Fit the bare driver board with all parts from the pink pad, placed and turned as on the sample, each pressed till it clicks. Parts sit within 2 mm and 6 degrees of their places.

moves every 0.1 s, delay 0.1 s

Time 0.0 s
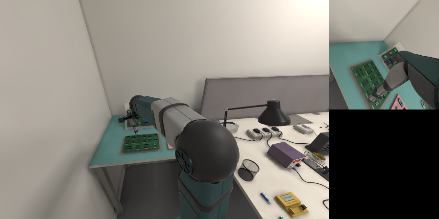C530 R455609379499600500451500587096t515488623i521606624m504606625e516540280 E470530

hold
E505501
E517503
E535505
E557508
E579512
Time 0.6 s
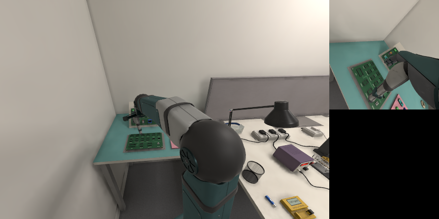C530 R464609381500600500456500590096t515488623i521606624m504606625e519540279 E473531

E601515
E621518
E639521
E654523
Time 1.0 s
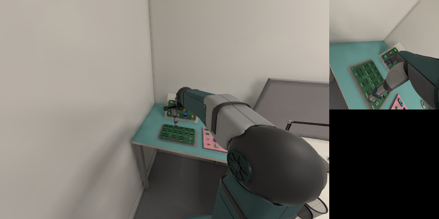C534 R525607383500600500492500600096t515488623i521606624m504606625e539538267 E495534

E667525
E678527
E685528
E690529
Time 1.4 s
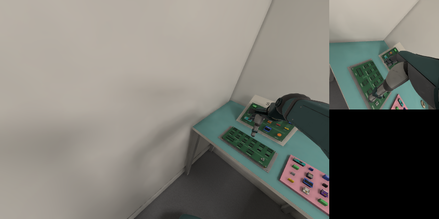C539 R619605331500600500557500582096t515488623i521606624m504606625e557536233 E534540

E691529
E689529
E684528
E677527
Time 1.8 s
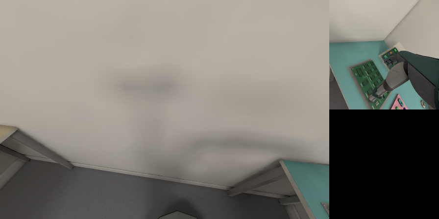C546 R659602211500600500599500515096t515488623i521606624m504606625e545533189 E581547

E666525
E652523
E636520
E618517
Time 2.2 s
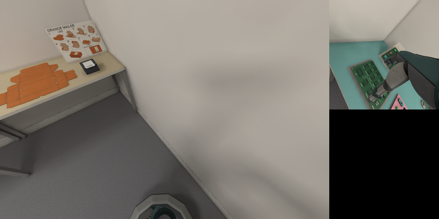C553 R608599110500600500584500445096t515488623i521606624m504606625e508530170 E623553

E598514
E576511
E552508
E530505
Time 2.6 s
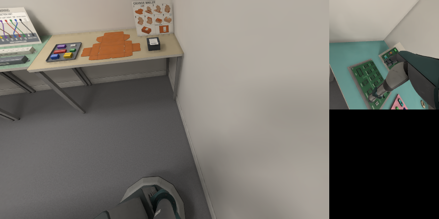C557 R545598075500600500551500414096t515488623i521606624m504606625e482529172 E649557

hold
hold
hold
hold
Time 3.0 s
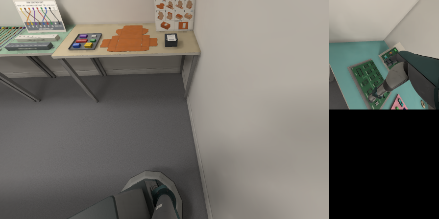C558 R528597071500600500542500409096t515488623i521606624m504606625e476528175 E655558

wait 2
B500500499
B500500493
B500500481
B500500468
R499500499 B500500456
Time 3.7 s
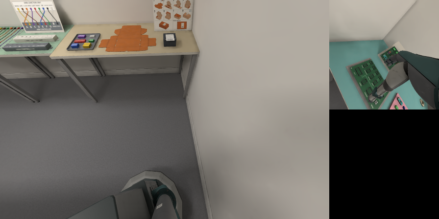C558 R528597071500600500542500409096t515488623i521606624m504606625e476528175 E655558

B500500446
B500500437
R499500500 B500500430
B500500424
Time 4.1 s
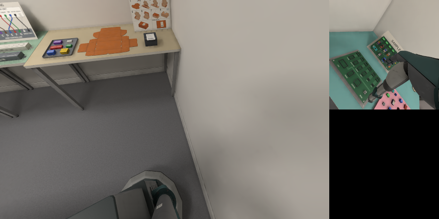C558 R528597071500600500542500409096t515488623i521606624m504606625e476528175 E655558

B500500421
B500500420
B500500421
B500500424
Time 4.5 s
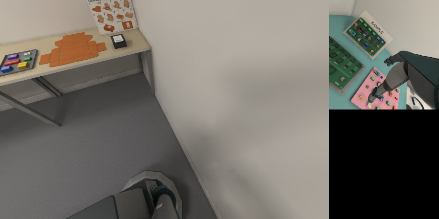C558 R528597071500600500541500409096t515488623i521606624m504606625e476528175 E655558

B500500431
B500500438
B500500447
R500500500 B500500457
